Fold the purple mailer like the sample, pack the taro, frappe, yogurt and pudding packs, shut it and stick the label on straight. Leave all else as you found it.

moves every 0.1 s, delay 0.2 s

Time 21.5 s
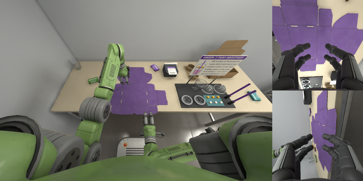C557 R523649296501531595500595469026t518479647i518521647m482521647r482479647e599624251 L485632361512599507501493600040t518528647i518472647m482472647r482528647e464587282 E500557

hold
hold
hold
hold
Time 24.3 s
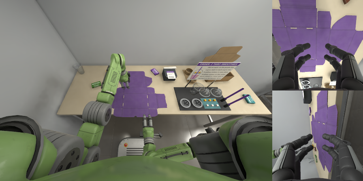C557 R522664297501531595499595469026t518479647i518521647m482521647r482479647e594626251 L484646361512599507501493600040t518528647i518472647m482472647r482528647e461594282 E500557

Re500497499 Le500498500
Re500497499 Le500498500
Re499497499 Le500498500
Re499497499 Le500498500
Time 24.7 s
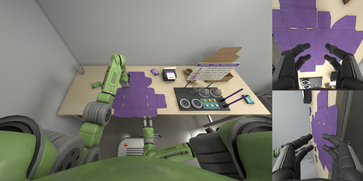C557 R522665297501531595499595469026t518479647i518521647m482521647r482479647e594626251 L484648361512599507501493600040t518528647i518472647m482472647r482528647e461595282 E500557

Re499497499 Le500498500
Re500497499 Le500498500
Re499494499
Re498491499
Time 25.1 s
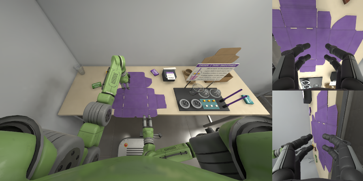C557 R522667297501531595499595469026t518479647i518521647m482521647r482479647e594626251 L484650361512599507501493600040t518528647i518472647m482472647r482528647e461596282 E500557

hold
Re499495499
L499499499
R500498499
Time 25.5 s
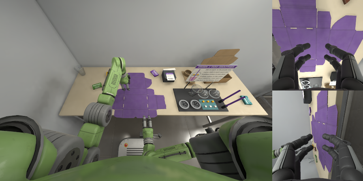C557 R522670297501531595499595469026t518479647i518521647m482521647r482479647e593627251 L484653361512599507501493600040t518528647i518472647m482472647r482528647e461597282 E500557

L500499499
hold
hold
hold
hold
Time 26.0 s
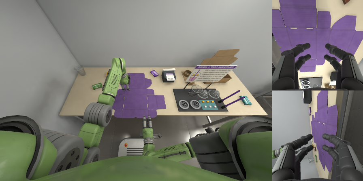C557 R522670297501531595499595469026t518479647i518521647m482521647r482479647e593627251 L484653361512599507501493600040t518528647i518472647m482472647r482528647e461597282 E500557

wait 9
R497516499e499500500 L504513499e502512501
R494532498e494502499 L508527499e503520501
R493538498 L510532499
R493535498 L509528499
R496521498 L506517499501499499500
